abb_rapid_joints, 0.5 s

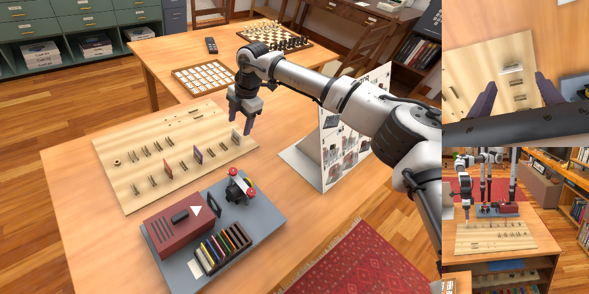R joints 35 91 -95 65 -87 86 -81, 883 -30 101, -1 0 -100, -94 -35 0, 66. Torso joints 666. Base. Camera 402 205 578, 62 -24 -75, -26 -96 9
MoveAbsJ [34.9,91.0,-95.2,64.8,-86.6,86.0,-80.7], vmax, fine, tool0;
g_MoveTo 66.1;
Set_torso [666.1];
Set_base [0.0,0.0,0.0];

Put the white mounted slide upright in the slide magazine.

MoveAbsJ [33.6,89.3,-96.2,61.9,-87.5,84.4,-82.2], vmax, fine, tool0;
Set_base [0.1,0.1,0.0];
